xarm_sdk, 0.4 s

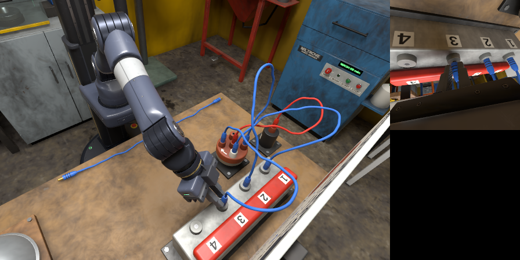R 766 -59 132, 56 33 -76, -48 88 3, 14. Base. Camera 886 -295 661, -47 48 -74, 66 75 7
arm.set_servo_cartesian([766.0, -58.5, 132.3, 177.8, 40.4, -152.9])
arm.set_gripper_position(111)
base.move(0.0, 0.0, 0.0)

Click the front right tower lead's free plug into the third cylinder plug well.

arm.set_servo_cartesian([766.0, -58.2, 116.6, 178.0, 39.8, -152.9])
arm.set_gripper_position(3)
